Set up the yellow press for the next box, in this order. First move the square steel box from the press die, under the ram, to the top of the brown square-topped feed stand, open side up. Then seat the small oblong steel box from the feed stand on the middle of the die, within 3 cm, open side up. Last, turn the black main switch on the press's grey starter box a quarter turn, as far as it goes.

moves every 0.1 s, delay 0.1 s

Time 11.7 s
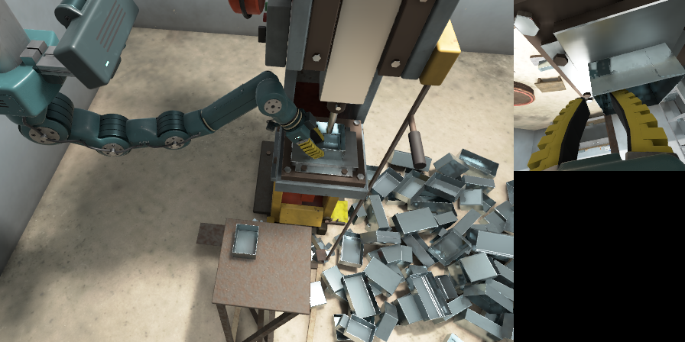C557 R547693398563577494510500600033e442680403

R513516498
R508510499
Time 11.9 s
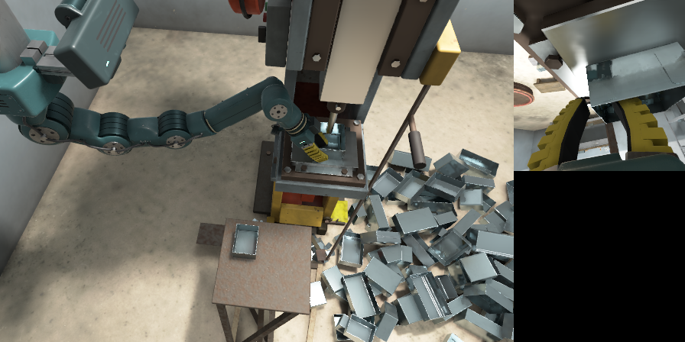C557 R550697398563577494510500600033e443679403

R505506499
hold
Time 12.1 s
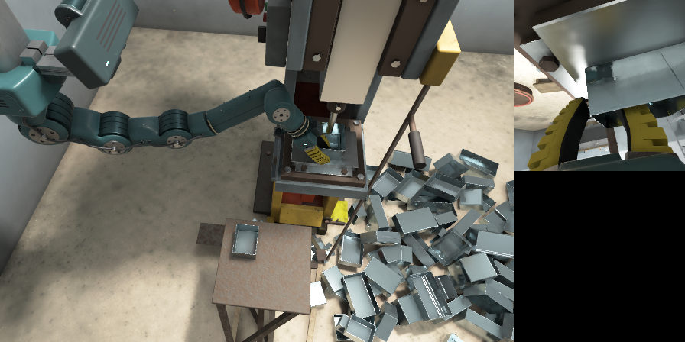C557 R551699398563577494510500600033e444678403

hold
hold
